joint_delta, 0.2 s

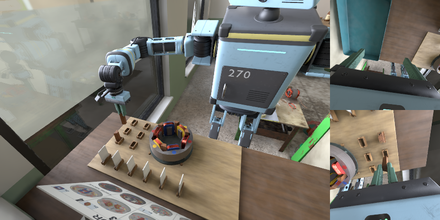R joints 86 82 -76 94 -92 88 12, 402 -543 1005, 0 0 -100, 1 -100 0, 14. L joints 116 45 -77 70 -88 115 -154, 529 371 1228, 0 0 -100, 0 -100 0, 110. Torso joints 497. Base. Camera 840 -101 1474, -71 -33 -63, -39 92 -5

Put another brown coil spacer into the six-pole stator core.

R557493495526511550503494 L502501501501500501501500 T499 B500500500
